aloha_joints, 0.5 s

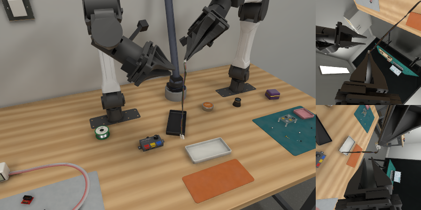R joints -6 -16 96 73 39 41, 296 -173 302, 36 75 -56, 37 44 82, 17. L joints 61 1 83 30 100 42, 288 -117 325, 58 -71 -40, 46 69 -56, 3. Camera 768 -393 552, -76 30 -58, 37 93 0
[1.068, 0.019, 1.447, 0.521, 1.739, 0.733, 0.04, -0.101, -0.271, 1.678, 1.272, 0.680, 0.713, 0.22]

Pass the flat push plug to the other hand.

[1.061, 0.019, 1.439, 0.580, 1.614, 0.524, 0.02, -0.265, -0.152, 1.875, 1.326, 0.564, 0.630, 0.23]
